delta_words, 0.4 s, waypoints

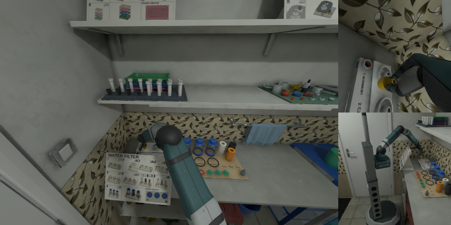R -203 701 671, 17 96 24, -76 -2 64, 4, tips 15 34 125, 16 60 126, 7 45 62. Base. Camera 847, 0 50 86, 100 0 0

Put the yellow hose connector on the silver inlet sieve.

R left 68 down 19 near 9 tipaway 1 ccw 5 close 4t501508498i501493497m500500500 B500500500
